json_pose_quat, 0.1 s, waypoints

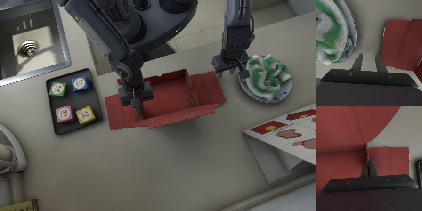R 421 -347 17, 30 -14 -94, -41 -91 0, 2. L 511 9 36, 7 16 -98, -40 -90 -17, 37. Base. Camera 659 -453 748, -27 22 -94, 63 78 0
{"right": {"position": [0.421, -0.347, 0.017], "rotation": [0.035, 0.964, -0.206, 0.163], "gripper": 0.002}, "left": {"position": [0.511, 0.009, 0.036], "rotation": [0.085, -0.975, 0.205, -0.019], "gripper": 0.037}, "base": [0.000, 0.000, 0.000]}

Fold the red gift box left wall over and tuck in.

{"right": {"position": [0.423, -0.348, 0.005], "rotation": [0.031, 0.967, -0.206, 0.145], "gripper": 0.000}, "left": {"position": [0.509, 0.013, 0.016], "rotation": [-0.004, -0.978, 0.207, -0.003]}}
